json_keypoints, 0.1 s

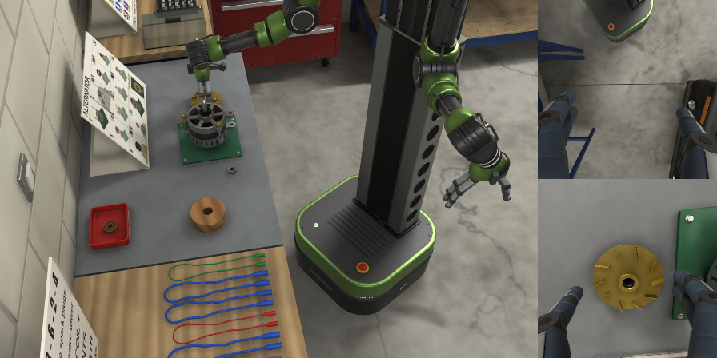R 370 -498 53, 1 1 -100, 51 86 1, 119, tips 0 -69 146, 12 68 146, -12 67 147. L 198 480 256, 0 0 -100, -81 59 0, 126, tips 0 75 145, 12 -74 147, -12 -74 147. Base. Camera 1175 893 1439, -40 -52 -76, -77 63 -3
{"right": {"points": [368.9, -499.3, 172.7, 334.2, -557.8, 51.7, 405.0, -437.9, 53.6], "thumb": [0.0, -68.8, 145.6], "index": [11.5, 67.6, 146.4], "middle": [-11.5, 67.4, 146.5]}, "left": {"points": [198.1, 480.6, 376.0, 139.2, 523.5, 255.9, 257.3, 437.4, 256.1], "thumb": [0.0, 75.2, 145.4], "index": [11.5, -74.1, 146.5], "middle": [-11.5, -74.1, 146.5]}, "base": [0.0, 0.0, 0.000]}

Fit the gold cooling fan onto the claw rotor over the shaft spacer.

{"right": {"points": [368.8, -499.2, 159.2, 334.2, -557.6, 38.3, 404.9, -437.9, 40.2], "thumb": [0.0, -68.8, 145.7], "index": [11.5, 67.7, 146.7], "middle": [-11.5, 67.8, 146.4]}, "left": {"points": [198.4, 480.5, 376.0, 139.5, 523.4, 255.9, 257.5, 437.3, 256.0]}, "base": [0.1, 0.0, 0.000]}
